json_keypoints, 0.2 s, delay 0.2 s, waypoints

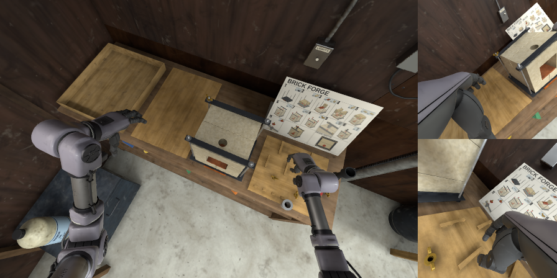R 423 -401 65, 3 1 -100, 100 5 3, 15, tips 15 25 124, 22 68 125, 5 43 74, -11 40 66, -27 38 60. L 450 271 361, 0 1 -100, -86 50 0, 96, tips 15 25 117, 27 -118 116, 5 -119 117, -17 -119 114, -42 -113 95. Base. Head 0 68. Camera 216 0 934, 37 0 -93, 0 -100 0
{"right": {"points": [418.7, -401.6, 184.6, 404.9, -401.8, 64.1, 440.2, -400.2, 65.2], "thumb": [15.4, 25.2, 124.4], "index": [22.3, 67.6, 125.5], "middle": [5.0, 43.5, 74.4], "ring": [-11.3, 40.1, 66.3], "little": [-27.0, 37.5, 59.6]}, "left": {"points": [449.8, 269.9, 480.7, 399.9, 299.7, 360.7, 500.2, 241.4, 360.6], "thumb": [15.0, 25.4, 116.9], "index": [27.4, -118.2, 116.3], "middle": [5.0, -119.1, 117.0], "ring": [-17.5, -119.5, 113.8], "little": [-42.1, -112.8, 95.4]}, "base": [0.0, 0.0, 0.000], "head": [-0.001, 1.195]}

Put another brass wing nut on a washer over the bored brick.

{"right": {"points": [419.5, -401.1, 185.0, 405.9, -402.0, 64.4, 441.3, -400.0, 65.6], "index": [22.2, 67.6, 125.5], "middle": [5.0, 42.7, 74.3], "ring": [-11.3, 39.3, 66.2], "little": [-27.0, 37.5, 59.7]}, "left": {"points": [450.3, 270.2, 480.5, 400.4, 299.1, 360.5, 500.5, 241.7, 360.5], "thumb": [14.9, 25.0, 117.3], "index": [27.6, -119.0, 115.5], "middle": [5.0, -119.8, 117.7], "ring": [-17.4, -119.5, 113.8], "little": [-42.1, -114.4, 94.0]}, "base": [50.0, 95.2, -0.179]}
